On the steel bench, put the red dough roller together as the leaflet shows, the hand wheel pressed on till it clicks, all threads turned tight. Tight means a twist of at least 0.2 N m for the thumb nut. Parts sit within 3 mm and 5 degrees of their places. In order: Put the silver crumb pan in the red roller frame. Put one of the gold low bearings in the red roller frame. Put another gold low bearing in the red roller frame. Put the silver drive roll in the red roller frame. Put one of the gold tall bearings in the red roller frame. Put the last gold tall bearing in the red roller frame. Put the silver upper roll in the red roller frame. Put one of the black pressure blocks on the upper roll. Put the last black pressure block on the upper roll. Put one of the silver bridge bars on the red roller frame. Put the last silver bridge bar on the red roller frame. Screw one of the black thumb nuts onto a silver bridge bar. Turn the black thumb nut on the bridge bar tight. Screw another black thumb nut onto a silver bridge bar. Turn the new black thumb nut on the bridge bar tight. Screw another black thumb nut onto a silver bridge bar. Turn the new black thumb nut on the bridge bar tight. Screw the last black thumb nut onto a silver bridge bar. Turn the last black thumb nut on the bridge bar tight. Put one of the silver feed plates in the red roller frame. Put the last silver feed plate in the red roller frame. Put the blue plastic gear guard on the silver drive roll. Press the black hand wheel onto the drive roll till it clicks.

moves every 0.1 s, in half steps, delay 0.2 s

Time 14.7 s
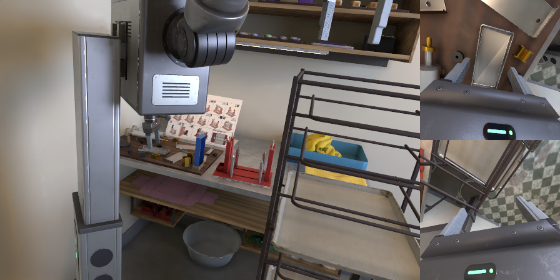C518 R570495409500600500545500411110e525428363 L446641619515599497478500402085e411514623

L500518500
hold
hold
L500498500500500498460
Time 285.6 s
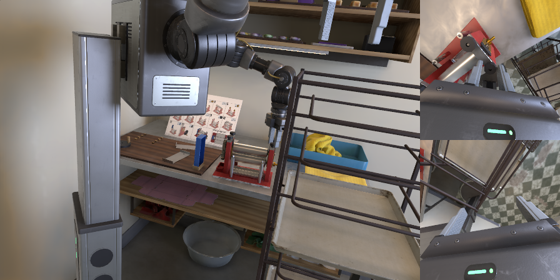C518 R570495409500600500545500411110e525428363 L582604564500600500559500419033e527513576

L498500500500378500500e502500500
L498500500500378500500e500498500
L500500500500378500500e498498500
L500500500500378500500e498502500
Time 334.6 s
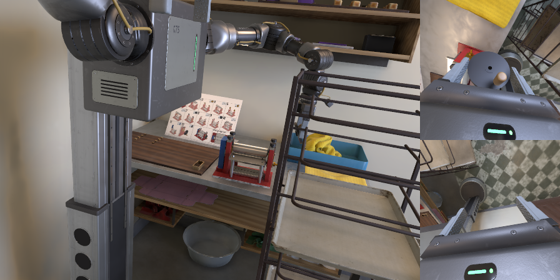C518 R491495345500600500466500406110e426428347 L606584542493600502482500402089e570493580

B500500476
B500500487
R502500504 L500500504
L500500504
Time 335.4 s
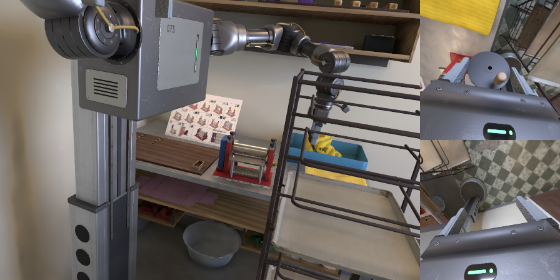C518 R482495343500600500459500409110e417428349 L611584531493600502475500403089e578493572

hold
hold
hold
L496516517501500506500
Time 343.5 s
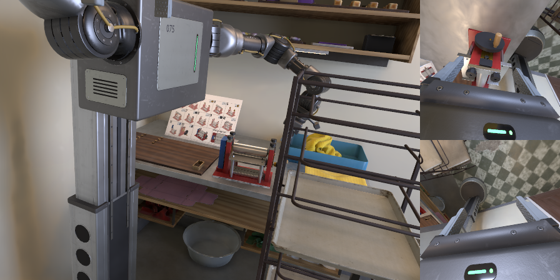C518 R482495343500600500459500409110e417428349 L592596565472596507474500403110e568502585

L498414460494500480500e468448525
L498422462494500482500e474450519
L497442470497498488500e485464508
L500460480497498492500e489478507
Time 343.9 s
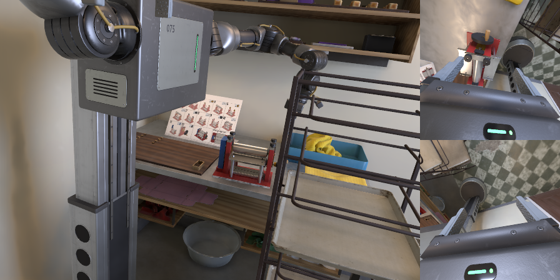C518 R482495343500600500459500409110e417428349 L592581558484599504474500403110e560494592

L501480490e494484503
Le498490500
hold
hold
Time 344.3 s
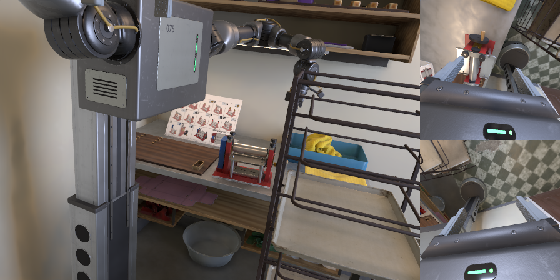C518 R482495343500600500459500409110e417429350 L592576555488599503475500403110e559490593

hold
hold
hold
hold
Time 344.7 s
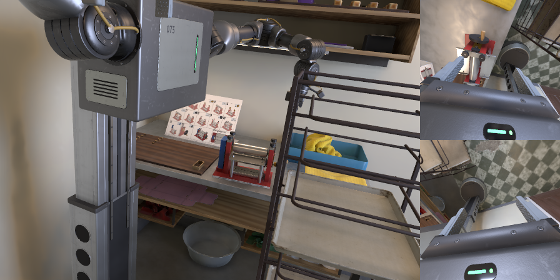C518 R482495343500600500459500409110e417428350 L592576555488599503475500403110e559490592

hold
hold
hold
hold
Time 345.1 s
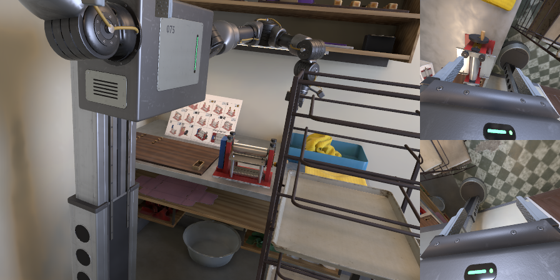C518 R482495343500600500459500409110e417429350 L592576555488599503475500403110e559490592

done
